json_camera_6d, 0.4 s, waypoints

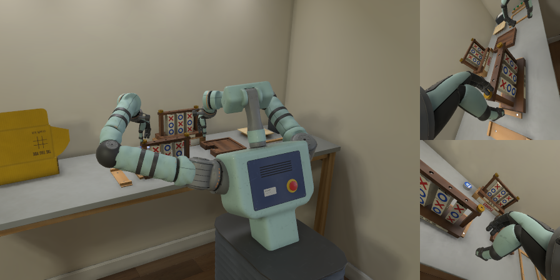R -34 -32 1640, -2 94 35, -29 -34 89, 40, tips 12 13 105, 18 65 105, 3 65 105. L -281 -9 1558, -2 94 35, -26 33 -91, 41, tips 13 -13 105, 18 -66 106, 4 -66 105. Base. Camera 1526, 2 -94 -34
{"right": {"position": [-0.034, -0.032, 1.640], "rotation": [-0.958, 0.078, -0.277, -0.287, -0.342, 0.895], "gripper": 0.040, "thumb": [0.012, 0.013, 0.105], "index": [0.018, 0.065, 0.105], "middle": [0.003, 0.065, 0.105]}, "left": {"position": [-0.281, -0.009, 1.558], "rotation": [0.966, 0.110, -0.236, -0.259, 0.328, -0.908], "gripper": 0.041, "thumb": [0.013, -0.013, 0.105], "index": [0.018, -0.066, 0.106], "middle": [0.004, -0.066, 0.105]}, "base": [0.000, 0.000, 0.000]}

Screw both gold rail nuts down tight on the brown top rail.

{"right": {"position": [-0.034, -0.031, 1.640], "rotation": [-0.958, 0.081, -0.276, -0.287, -0.337, 0.897], "gripper": 0.040, "thumb": [0.012, 0.013, 0.105], "index": [0.018, 0.066, 0.105], "middle": [0.003, 0.065, 0.105]}, "left": {"position": [-0.274, 0.003, 1.531], "rotation": [1.000, 0.012, 0.022, 0.017, 0.340, -0.940], "gripper": 0.041, "thumb": [0.013, -0.012, 0.105], "index": [0.018, -0.066, 0.106], "middle": [0.004, -0.066, 0.105]}, "base": [0.000, 0.000, 0.000]}
